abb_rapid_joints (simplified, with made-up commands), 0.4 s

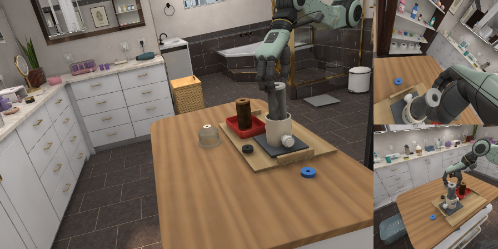R joints -45 3 109 2 -75 -3, 426 378 1010, -1 0 -100, 68 74 -1, 48, tips 19 22 148, 31 89 150, 8 90 150, -13 52 67. Torso joints 837. Camera 532 1219 1271, 22 -90 -39, -97 -16 -18
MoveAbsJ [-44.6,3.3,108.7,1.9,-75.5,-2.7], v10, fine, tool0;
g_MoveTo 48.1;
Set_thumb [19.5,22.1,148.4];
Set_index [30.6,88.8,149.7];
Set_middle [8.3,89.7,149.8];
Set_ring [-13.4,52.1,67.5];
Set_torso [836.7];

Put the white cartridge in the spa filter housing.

MoveAbsJ [-44.6,1.5,101.5,2.0,-66.1,-3.0], v150, fine, tool0;
g_MoveTo 33.1;
Set_thumb [19.9,34.0,146.5];
Set_index [29.8,83.5,149.4];
Set_middle [8.2,83.3,148.4];
Set_ring [-13.4,52.2,67.5];
